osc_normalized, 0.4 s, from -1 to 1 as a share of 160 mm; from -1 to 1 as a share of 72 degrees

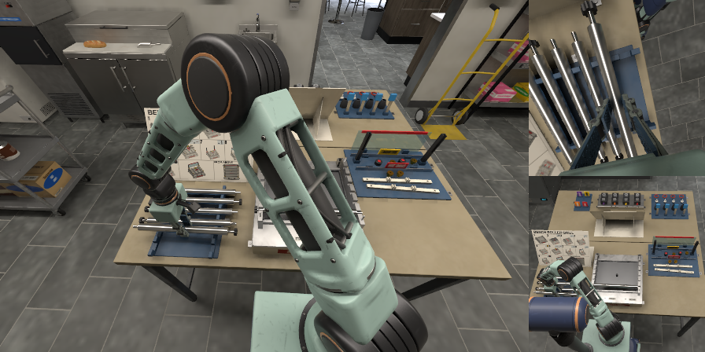R 303 417 73, 0 0 -100, -100 1 0, 24. Base. Head 3 50. Camera -3 139 715, 64 3 -76, 5 -100 0

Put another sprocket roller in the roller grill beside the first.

[0.089, -0.352, 0.322, -0.001, 0.002, -0.340, 0.80, 0.000, 0.000, 0.000, 0.000, 0.000]
